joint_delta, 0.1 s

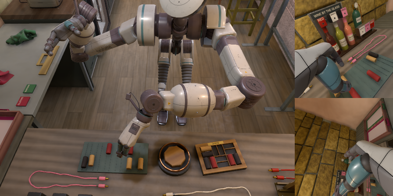R joints 40 63 54 143 53 -83 144, 526 -486 455, 92 37 15, 40 -86 -32, 119, tips 21 -14 152, 30 130 154, 6 130 155. L joints 122 15 -79 93 53 -67 65, 819 -222 118, 8 -25 -97, -94 32 -16, 35, tips 21 -20 153, 21 -97 155, 9 -54 93. Torso joints 287. Base. Camera 1211 -49 981, -61 -9 -78, -10 99 -4

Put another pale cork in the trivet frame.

R501500501499501501499500 L490427504434459475604501t500500500i500500500m500500500 B500500500
